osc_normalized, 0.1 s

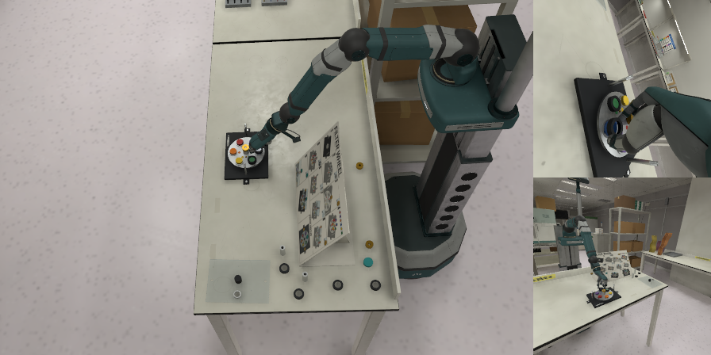R 725 37 952, 15 -29 -94, 89 45 0, 18, tips 15 23 124, 15 69 125, 7 44 67. Base. Camera 649 1154 2565, 3 -52 -85, -100 4 -6

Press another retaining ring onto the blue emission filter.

[0.001, 0.000, -0.012, 0.000, 0.000, 0.000, 0.93, 0.000, 0.000, 0.000, 0.000, 0.000, 0.000, 0.000, 0.000, 0.000, 0.000, 0.000, 0.000]
